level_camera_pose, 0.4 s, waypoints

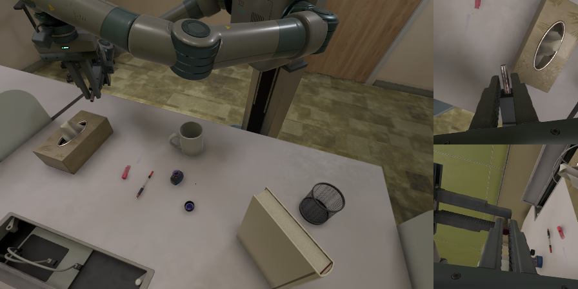R -366 407 553, 24 0 -97, -9 100 -2, 9. L -360 401 524, 1 100 0, -97 1 -24, 18. Camera 1406, 4 76 64, 100 -6 0
R408602388524500403491600498009 L410600381501600500403501476018

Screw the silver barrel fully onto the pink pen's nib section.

R409602388523500403491600498009 L414600368501600500402501478018
